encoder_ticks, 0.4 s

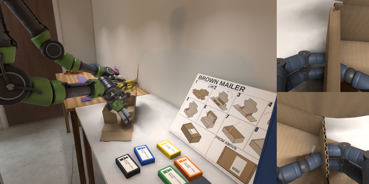R joints -17 -6 87 28 -47 91, 508 -97 807, 46 -18 -87, -16 -98 12, 0, tips 0 -7 127, 12 7 130, -12 6 130. L joints 3 22 44 53 -74 20, 632 118 791, 52 -30 -80, -55 -83 -5, 4, tips 0 18 128, 12 -3 130, -12 -3 129. Torso joints 737. Base. Camera 139 -773 1222, 51 80 -32, 84 -54 -1
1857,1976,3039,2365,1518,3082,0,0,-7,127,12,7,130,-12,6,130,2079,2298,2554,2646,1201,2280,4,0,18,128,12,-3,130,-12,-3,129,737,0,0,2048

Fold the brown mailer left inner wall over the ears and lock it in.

1858,1980,3033,2367,1516,3079,0,0,5,120,12,-7,121,-12,-8,121,2093,2286,2527,2711,1230,2174,0,0,10,124,12,2,126,-12,7,122,736,0,0,2048
